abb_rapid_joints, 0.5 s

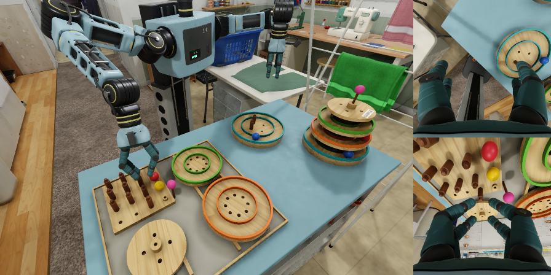R joints 37 124 -60 119 88 -44 -44, 352 -561 137, 34 -23 -91, 58 81 1, 21, tips 18 -18 131, 19 19 131, -19 18 131, -19 -18 131. L joints 95 43 -79 110 -82 102 3, 425 136 223, 0 0 -100, 41 -91 0, 112, tips 19 66 131, 19 -66 131, -19 -66 131, -19 66 131. Torso joints 667. Base. Camera 728 -740 555, -48 61 -63, 80 60 -3
T_ROB_R: MoveAbsJ [37.0,124.0,-60.0,119.3,87.8,-43.7,-43.6], vmax, fine, tool0;
T_ROB_R: g_MoveTo 20.8;
T_ROB_R: Set_thumb [18.3,-18.4,130.7];
T_ROB_R: Set_index [18.6,18.6,130.8];
T_ROB_R: Set_middle [-18.6,18.1,131.2];
T_ROB_R: Set_ring [-18.6,-18.4,131.2];
T_ROB_L: MoveAbsJ [94.6,42.9,-79.2,110.3,-82.0,101.8,2.5], vmax, fine, tool0;
T_ROB_L: g_MoveTo 111.7;
T_ROB_L: Set_thumb [18.6,66.1,131.0];
T_ROB_L: Set_index [18.6,-66.1,131.0];
T_ROB_L: Set_middle [-18.6,-66.1,131.0];
T_ROB_L: Set_ring [-18.6,66.1,131.0];
Set_torso [667.2];
Set_base [0.0,0.0,0.0];

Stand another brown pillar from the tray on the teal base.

T_ROB_R: MoveAbsJ [36.1,120.0,-68.6,102.2,92.1,-39.2,-47.3], vmax, fine, tool0;
T_ROB_R: g_MoveTo 21.0;
T_ROB_R: Set_thumb [18.3,-18.6,130.5];
T_ROB_R: Set_index [18.6,18.4,130.8];
T_ROB_R: Set_ring [-18.6,-17.8,131.2];
